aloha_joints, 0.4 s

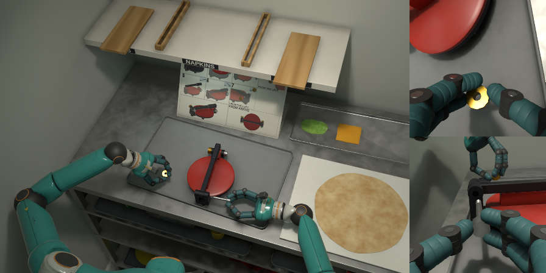R joints 46 44 -35 80 138 -62 3, 493 -62 62, -3 99 -11, 100 3 0, 7, tips 0 -12 145, 12 11 146, -12 12 146. L joints 55 65 -37 106 82 -64 26, 531 193 61, 36 -46 -82, -84 22 -49, 11, tips 0 18 145, 12 -4 145, -12 -17 146. Torso joints 473. Base. Camera -219 -333 1374, 56 27 -78, 34 -94 -7
[0.964, 1.143, -0.650, 1.850, 1.431, -1.122, 0.446, 0.09, 0.000, 0.018, 0.145, 0.012, -0.004, 0.145, -0.012, -0.017, 0.146, 0.809, 0.770, -0.607, 1.400, 2.404, -1.088, 0.058, 0.05, 0.000, -0.012, 0.145, 0.012, 0.011, 0.146, -0.012, 0.012, 0.146, 0.473, 0.000, 0.000, 0.000]

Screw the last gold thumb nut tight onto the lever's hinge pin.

[0.957, 1.092, -0.618, 1.746, 1.622, -1.136, -0.142, 0.00, 0.000, 0.014, 0.144, 0.012, -0.004, 0.145, -0.012, -0.012, 0.144, 0.808, 0.770, -0.607, 1.400, 2.405, -1.088, 0.057, 0.00, 0.000, 0.002, 0.139, 0.012, 0.001, 0.142, -0.012, -0.001, 0.140, 0.473, 0.000, 0.000, 0.000]
